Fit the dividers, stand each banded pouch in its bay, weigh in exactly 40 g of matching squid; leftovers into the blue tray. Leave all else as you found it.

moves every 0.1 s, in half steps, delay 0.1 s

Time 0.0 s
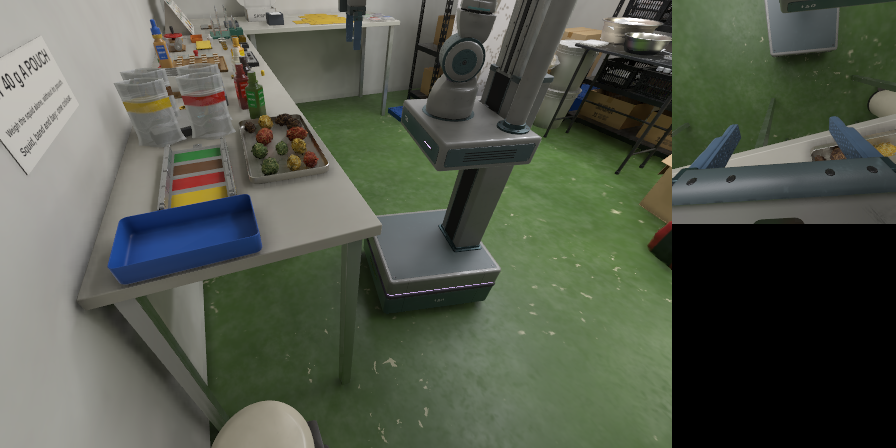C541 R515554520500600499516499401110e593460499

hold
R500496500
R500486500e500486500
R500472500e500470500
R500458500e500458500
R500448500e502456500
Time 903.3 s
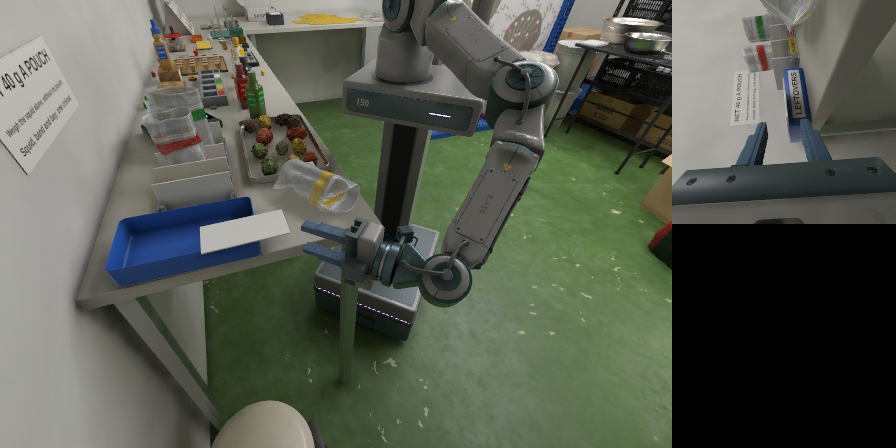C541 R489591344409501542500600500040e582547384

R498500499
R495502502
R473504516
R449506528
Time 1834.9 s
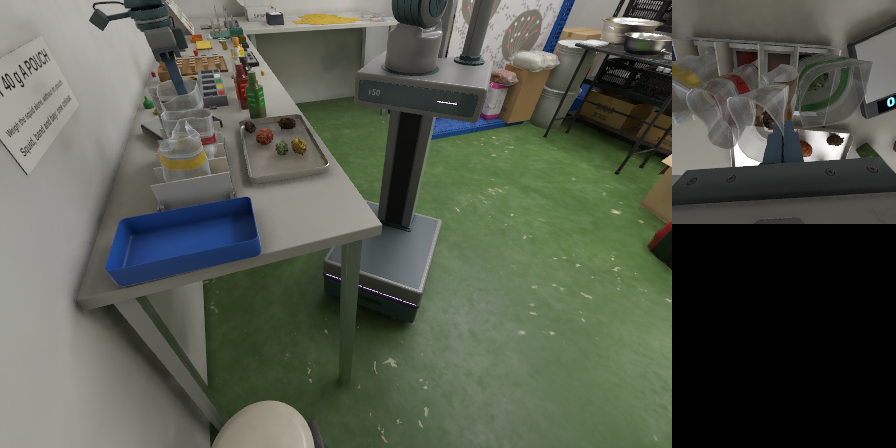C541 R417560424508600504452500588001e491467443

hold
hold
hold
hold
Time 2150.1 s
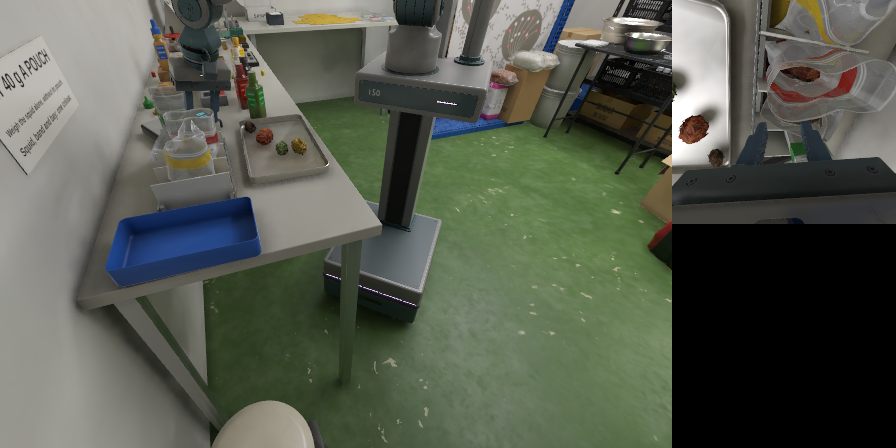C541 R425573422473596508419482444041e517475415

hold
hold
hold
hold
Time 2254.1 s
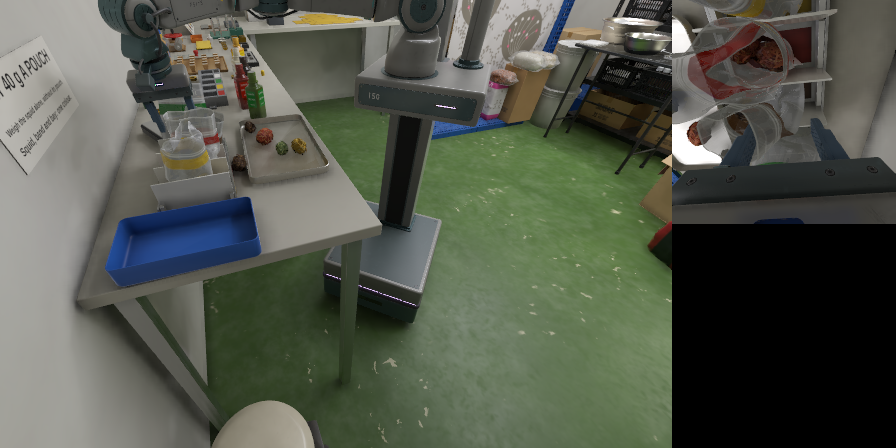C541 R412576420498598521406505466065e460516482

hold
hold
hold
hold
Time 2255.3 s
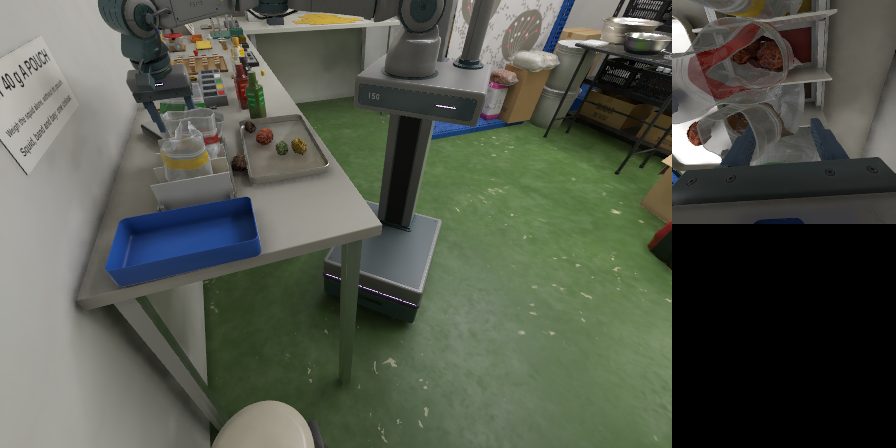C541 R412576420498598521406505466065e460516482

hold
hold
hold
hold
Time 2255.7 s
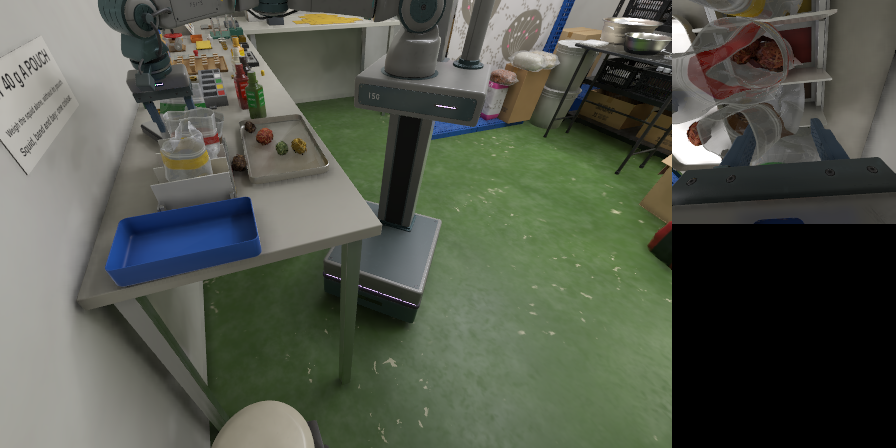C541 R412576420498598521406505466065e460516482

hold
hold
hold
hold
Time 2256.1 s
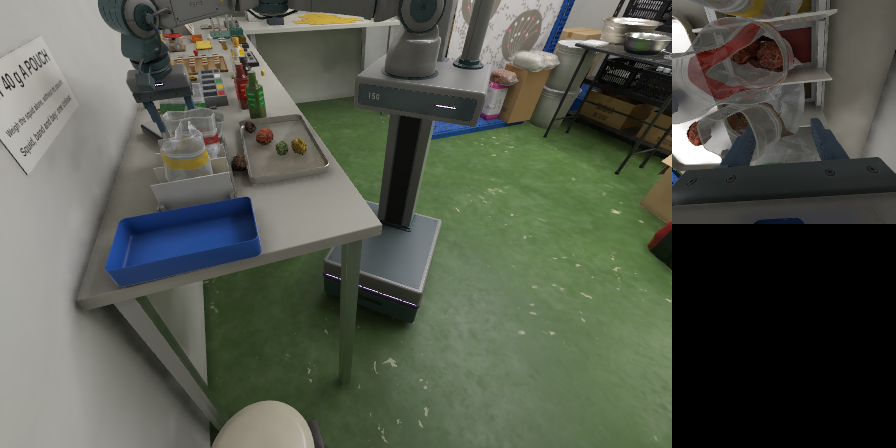C541 R412576420498598521406505466065e460516482

hold
hold
hold
hold
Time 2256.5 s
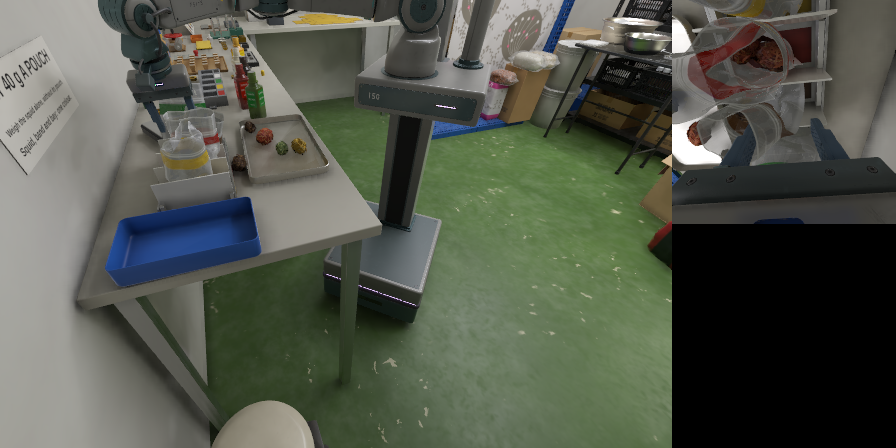C541 R412576420498598521406505466065e460516482

hold
hold
hold
hold
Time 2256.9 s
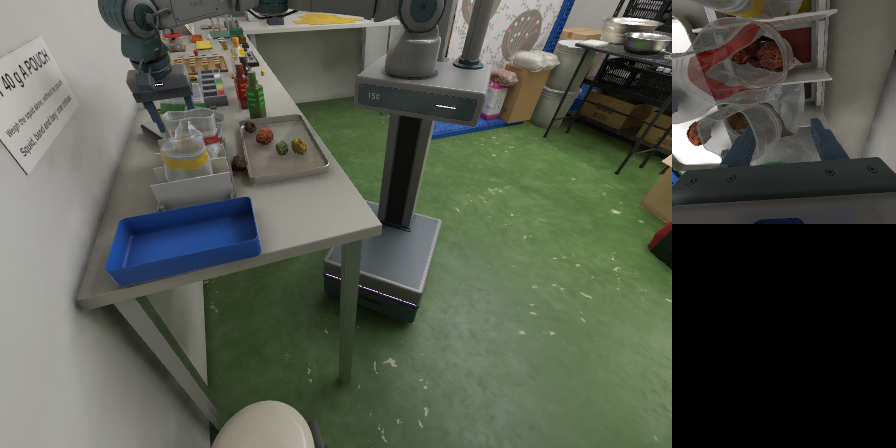C541 R412576420498598521406505466065e460516482

hold
hold
hold
hold
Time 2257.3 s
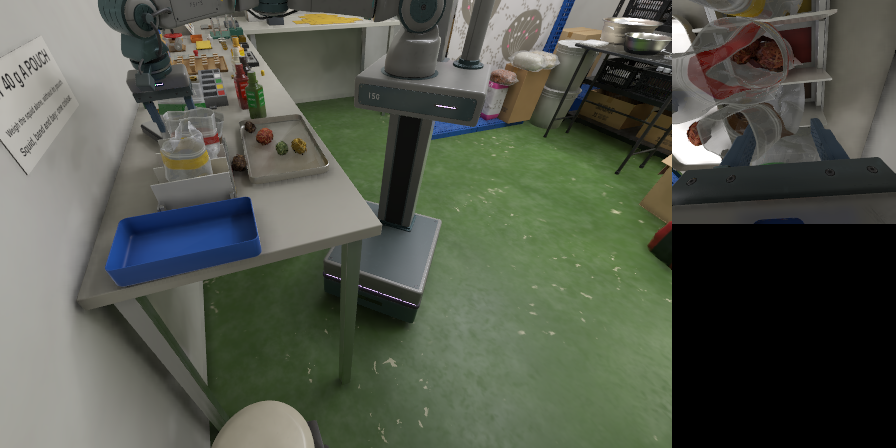C541 R412576420498598521406505466065e460516482

hold
hold
hold
hold
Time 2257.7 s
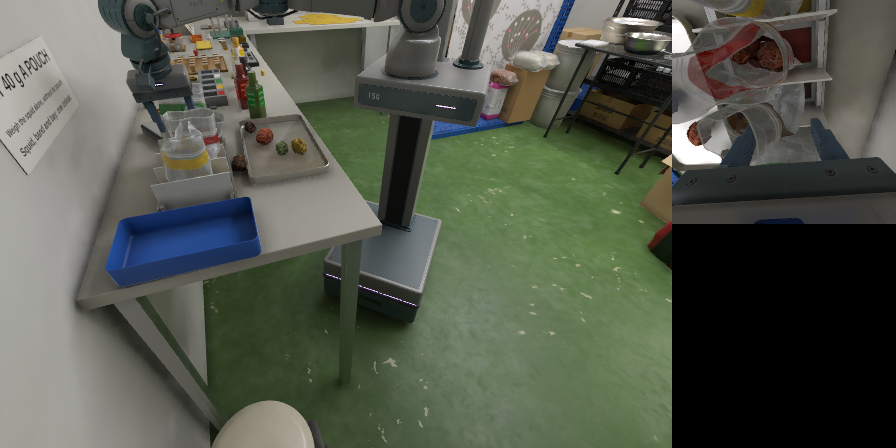C541 R412576420498598521406505466065e460516482

hold
hold
hold
hold
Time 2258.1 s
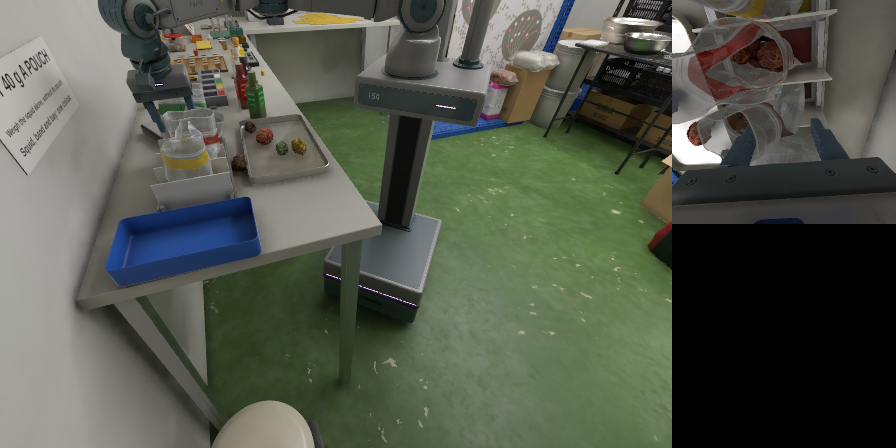C541 R412576420498598521406505466065e460516482

hold
hold
hold
R503500497498500501504
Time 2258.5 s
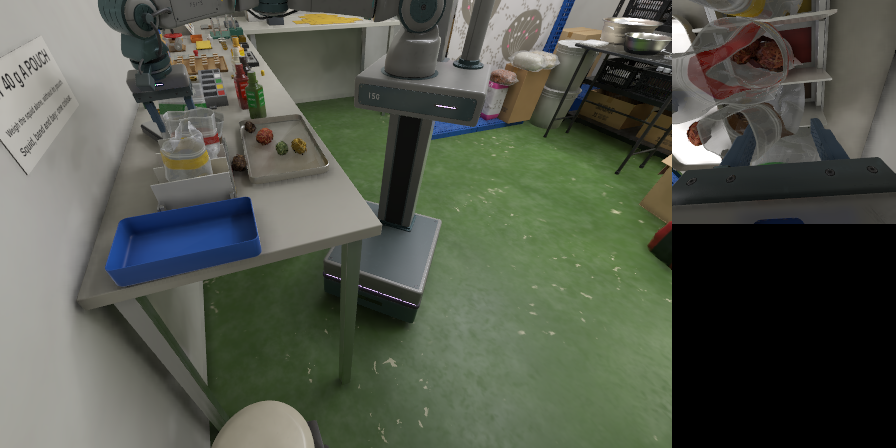C541 R412576420498598521406505466065e460516482

R505502496496498502508
R507502497495498502500
R507502497493500503504
R507500497493500503500
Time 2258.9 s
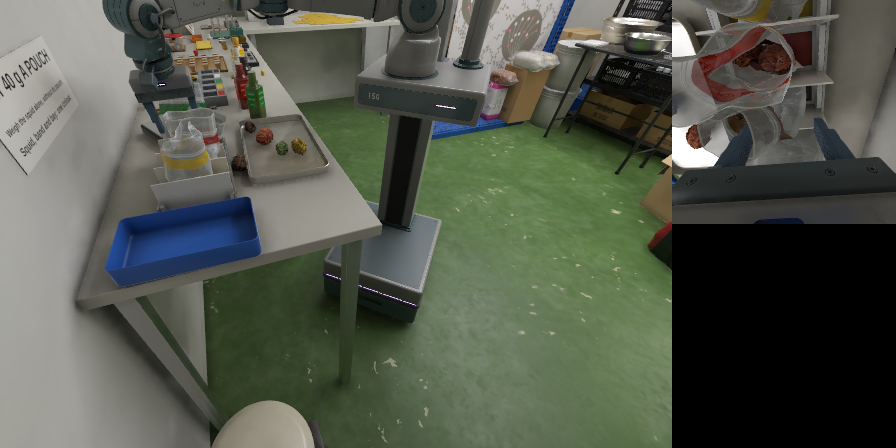C541 R413577419496598519406503465077e460516483

R505500498495500502500
R504500498496500502500
hold
hold
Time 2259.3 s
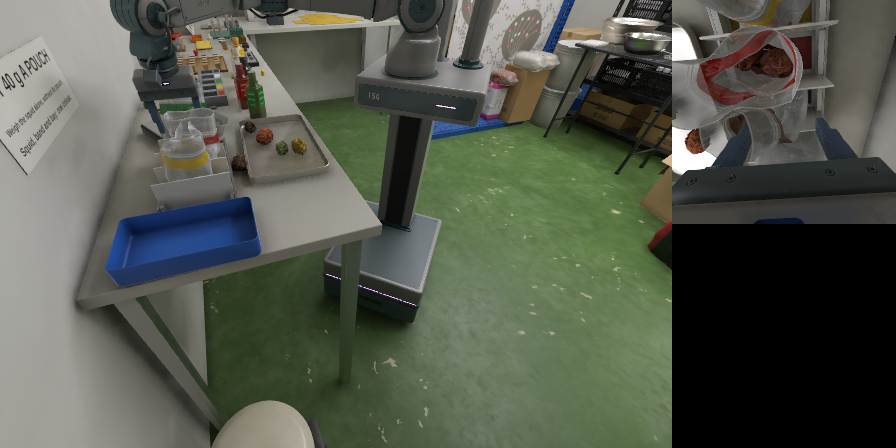C541 R414577419495599515406500465077e460516487

hold
hold
hold
hold
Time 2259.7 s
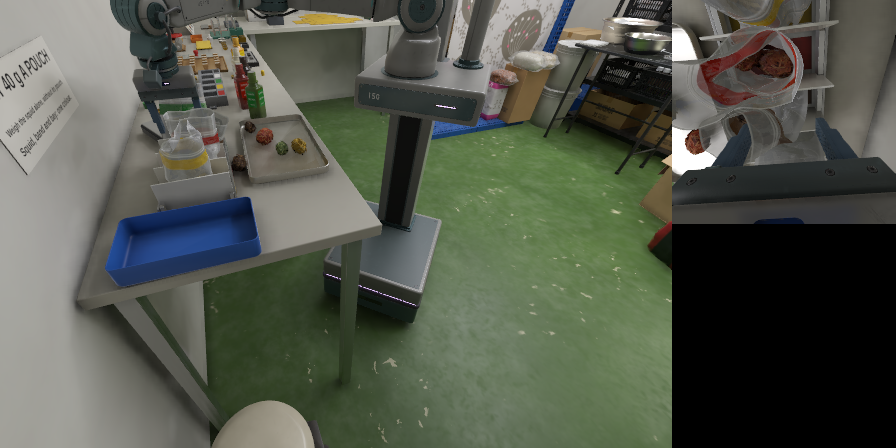C541 R414577419495599515406500465077e460516487

hold
hold
hold
hold
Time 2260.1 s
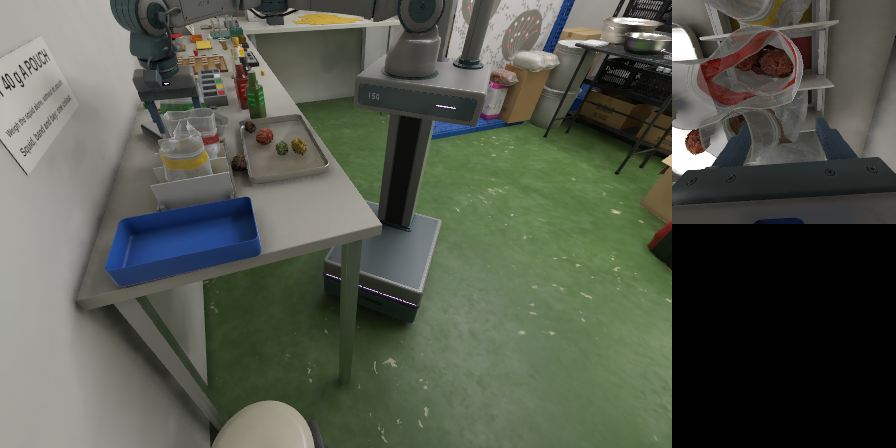C541 R414577419495599515406500465077e460516487

hold
hold
hold
hold
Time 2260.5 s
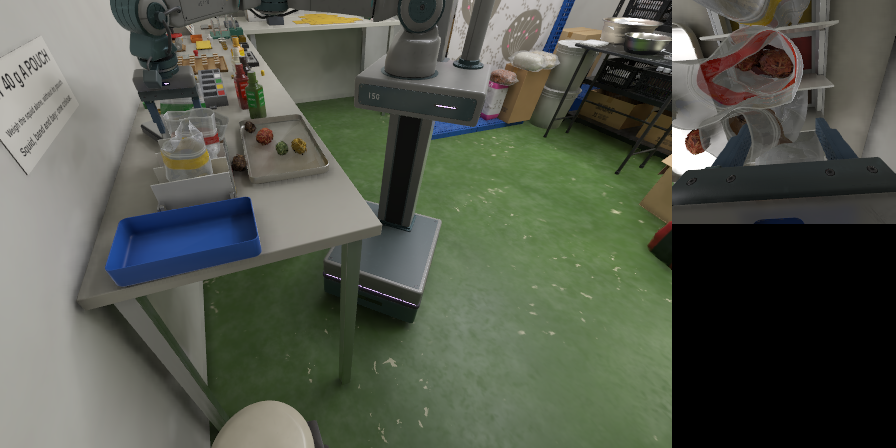C541 R414577419495599515406500465077e460516487

hold
hold
hold
hold
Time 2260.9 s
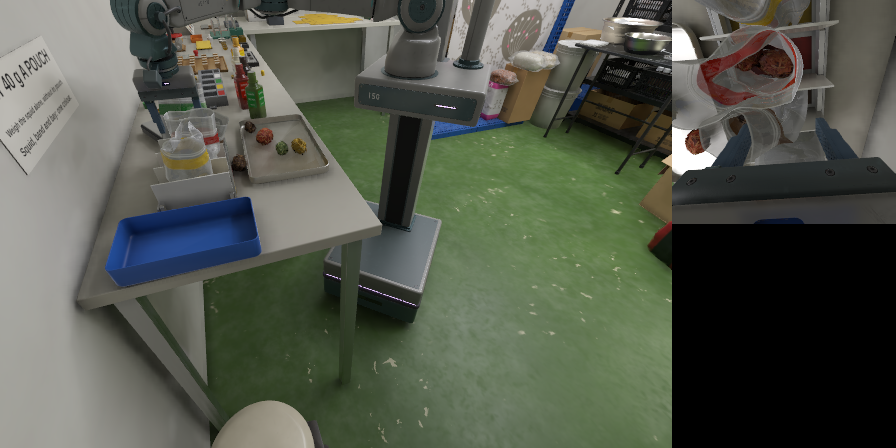C541 R414577419495599515406500465077e460516487

hold
hold
hold
hold
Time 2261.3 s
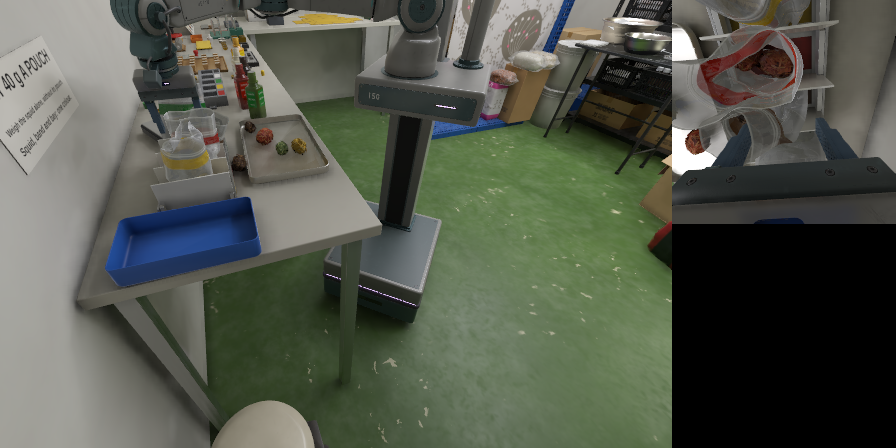C541 R414577419495599515406500465077e460516487

hold
hold
hold
hold
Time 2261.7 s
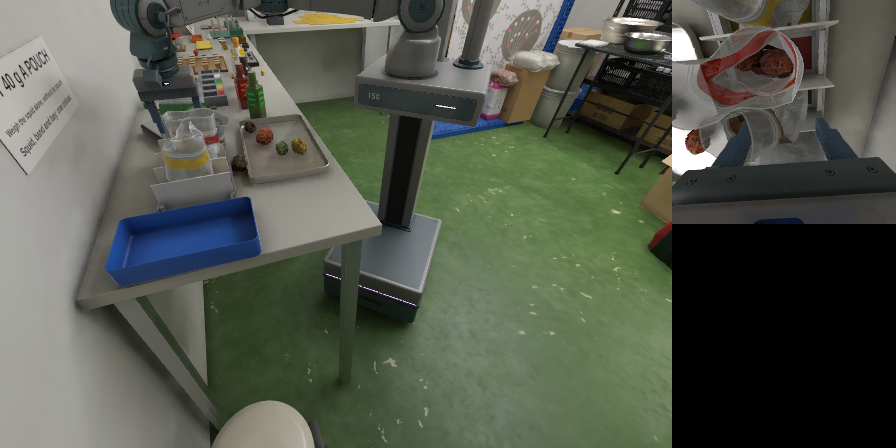C541 R414577419495599515406500465077e460516487

hold
hold
hold
hold
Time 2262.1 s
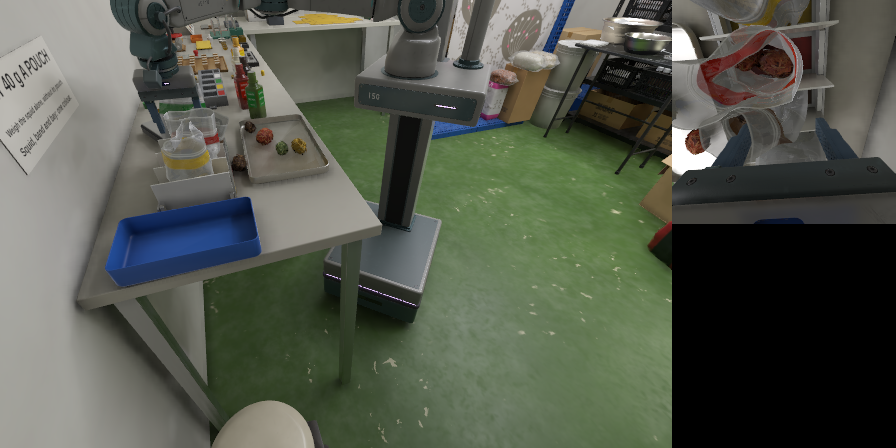C541 R414577419495599515406500465077e460516487

hold
hold
hold
hold
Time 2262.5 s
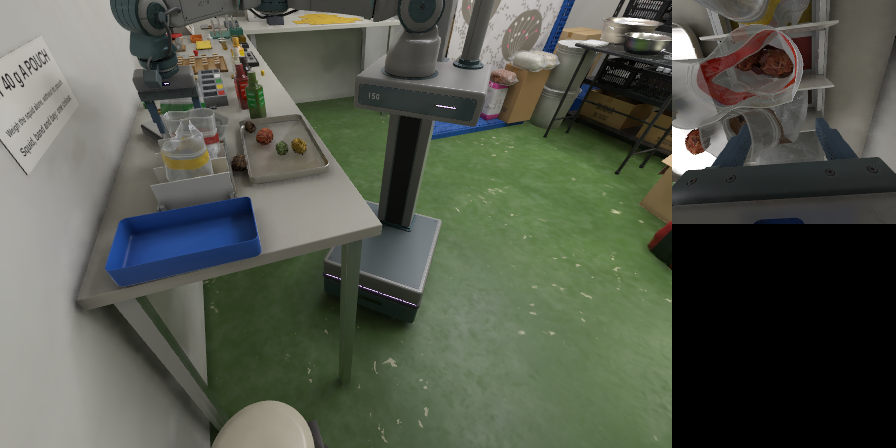C541 R414577419495599515406500465077e460516487

hold
hold
hold
hold
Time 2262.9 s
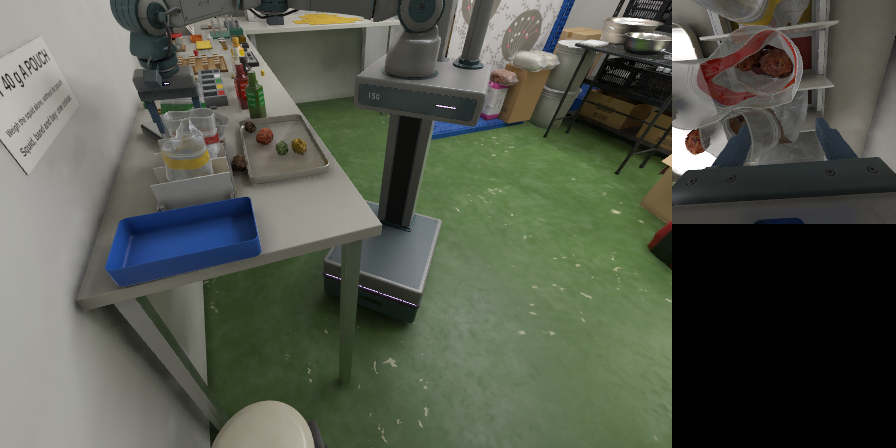C541 R414577419495599515406500465077e460516487

hold
hold
hold
hold
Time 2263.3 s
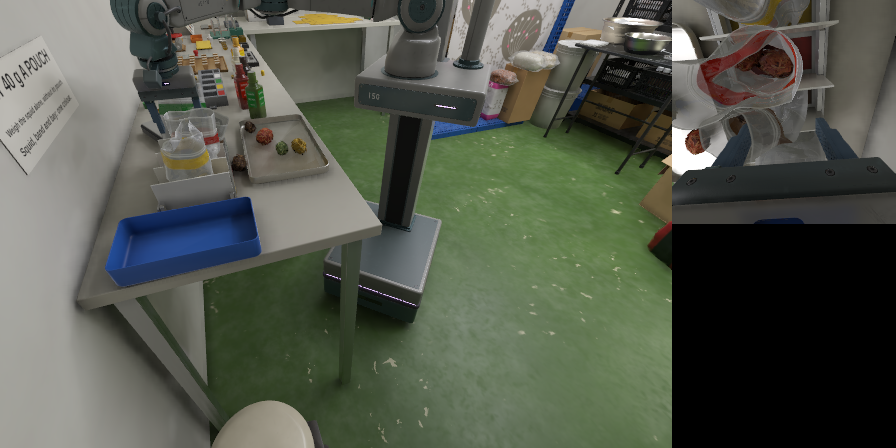C541 R414577419495599515406500465077e460516487

hold
hold
hold
hold
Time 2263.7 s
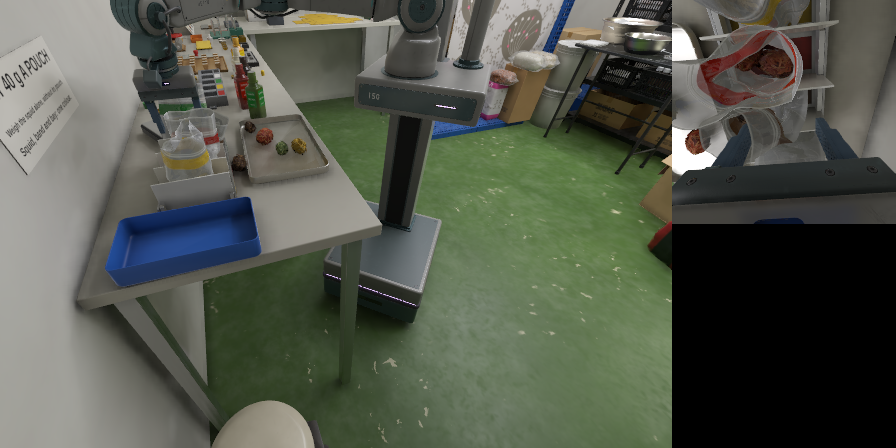C541 R414577419495599515406500465077e460516487

hold
hold
hold
hold
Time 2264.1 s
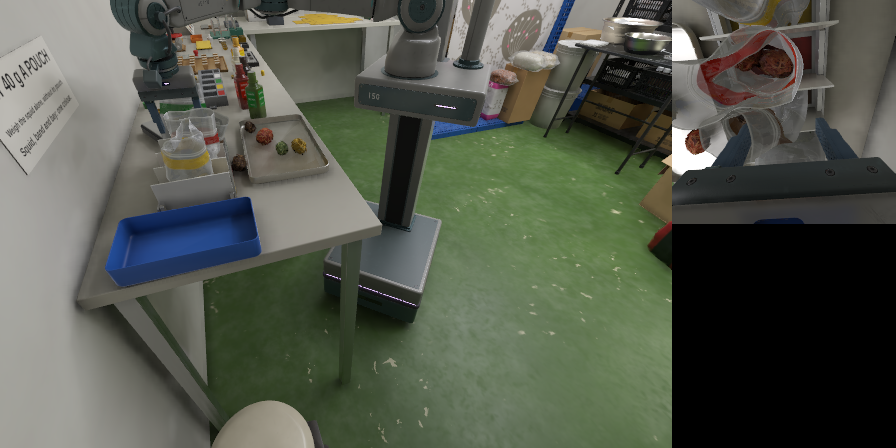C541 R414577419495599515406500465077e460516487

hold
hold
R495500504501502502490
R491500510503506503476
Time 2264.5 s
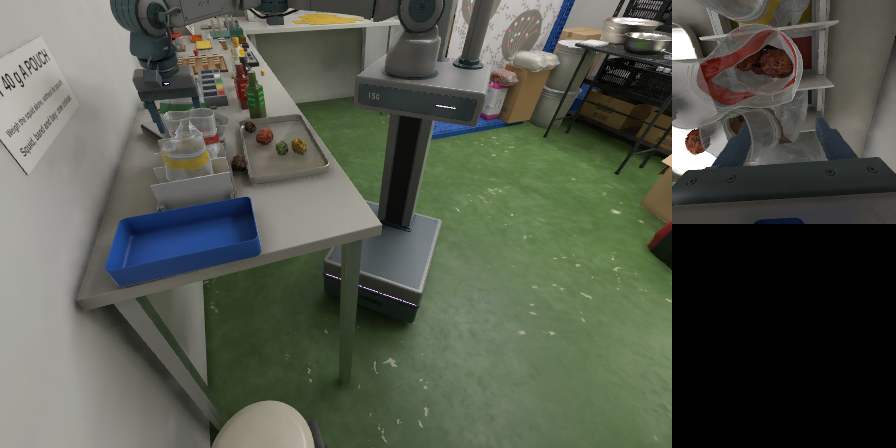C541 R414577419495599515406500466077e460516487

R490498513503510503500
R492498512503510503488
R494500511503510501500
R493504509502510499492
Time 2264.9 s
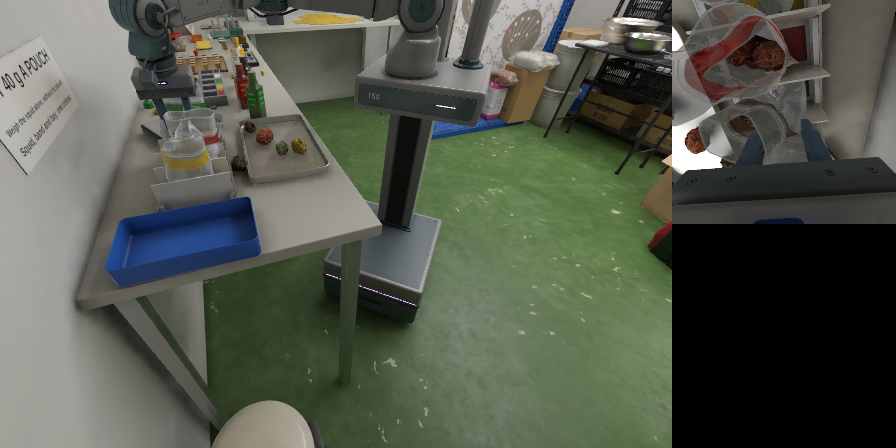C541 R412577421494598518404499471041e460515487

R494506507503506497500
R497506503502502495500
R499508503498500496500
R499510503
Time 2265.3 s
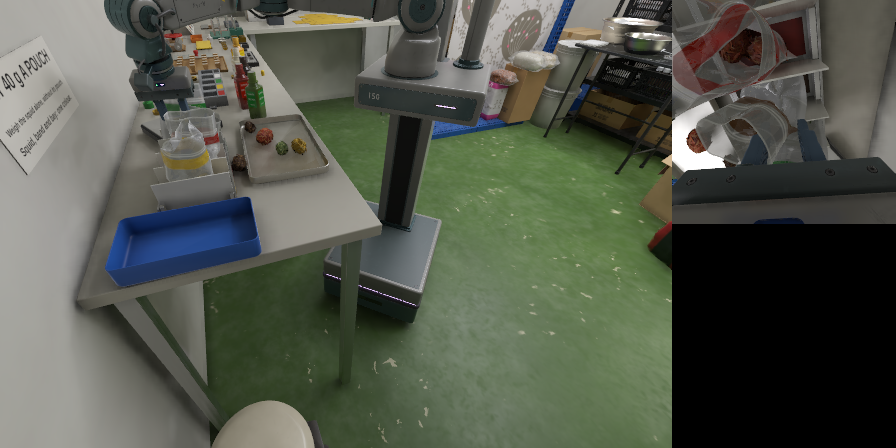C541 R411578422497598519403502475033e460516486

R499508503497500499500
hold
hold
hold
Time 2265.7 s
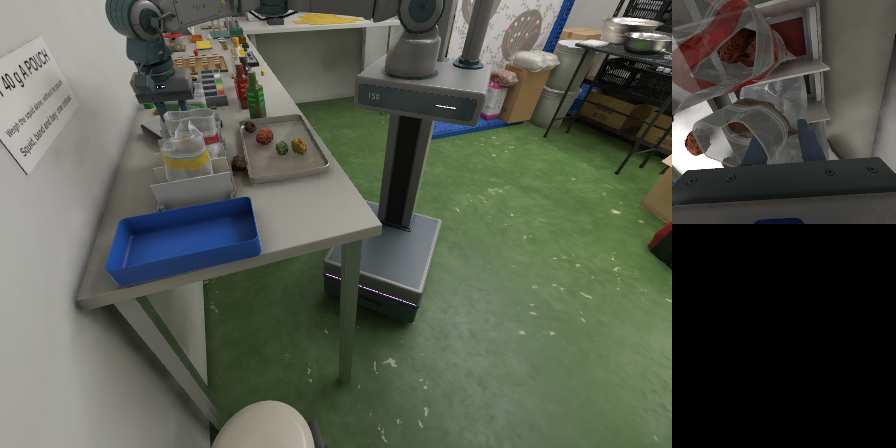C541 R411579423497598518403502475033e460517486

hold
hold
hold
hold
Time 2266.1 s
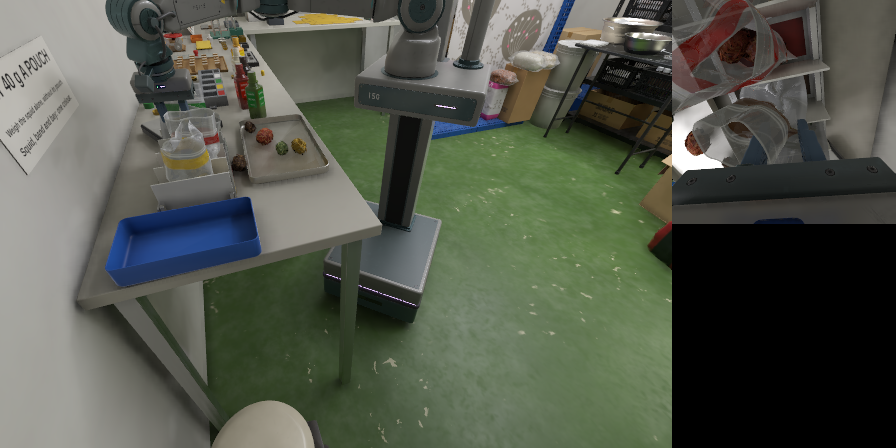C541 R411579423497598518403502475033e460517486

hold
hold
hold
hold
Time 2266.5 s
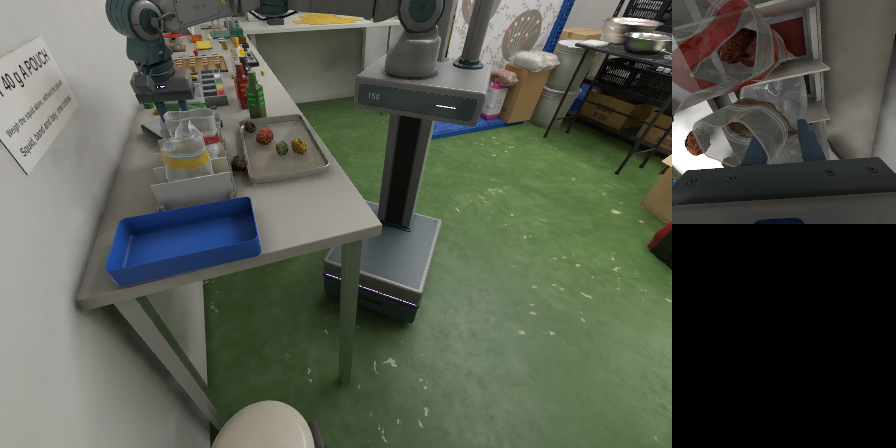C541 R411579423497598518403502475033e460517486

hold
hold
hold
hold
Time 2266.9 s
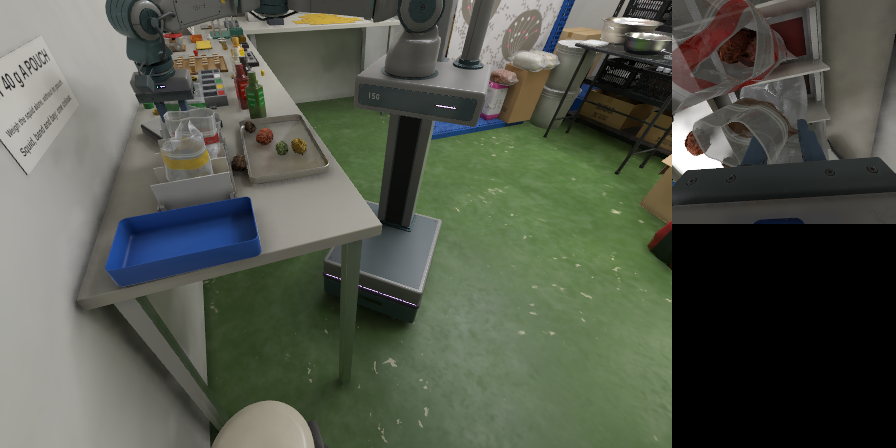C541 R411579423497598518403502475033e460517486

hold
hold
hold
hold
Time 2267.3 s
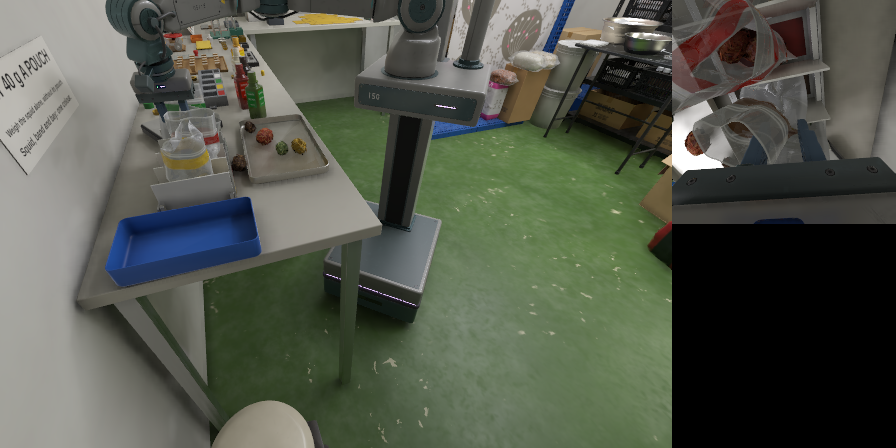C541 R411579423497598518403502475033e460517486

hold
hold
hold
hold
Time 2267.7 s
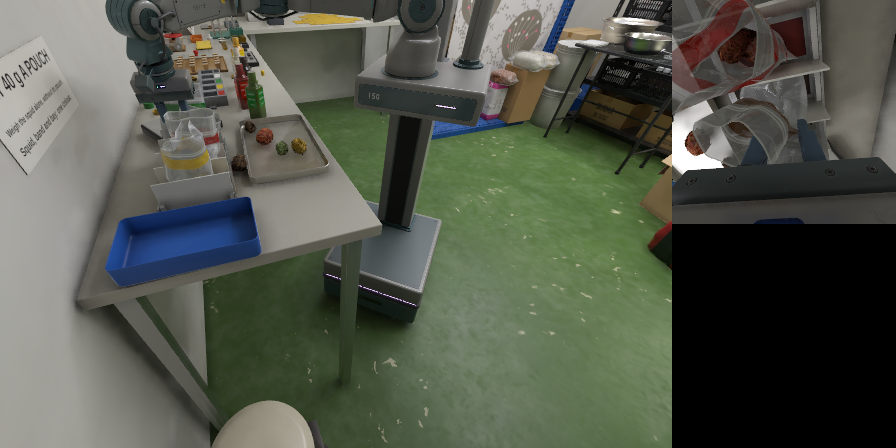C541 R411579423497598518403502475033e460517486

hold
hold
hold
hold
